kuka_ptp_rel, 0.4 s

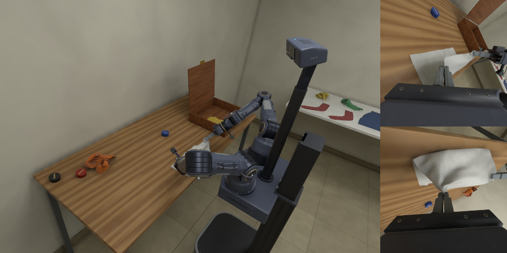R joints 57 65 70 139 -129 41 -94, 404 -75 121, 51 53 -68, -33 85 42, 3. L joints 69 42 45 129 -138 -20 -96, 393 169 114, 41 -75 -52, -45 -66 60, 2. Torso joints 591. Base. Camera -139 1032 1006, 44 -71 -55, -81 -58 11

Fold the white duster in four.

R: PTP_REL {A1 -11.60, A2 -2.56, A3 -3.09, A4 -5.87, A5 10.03, A6 9.33, A7 3.42}
R: GRIP(0.0)
L: PTP_REL {A1 -10.73, A2 -1.12, A3 -8.47, A4 -4.09, A5 -0.88, A6 -1.31, A7 9.60}
L: GRIP(0.0)
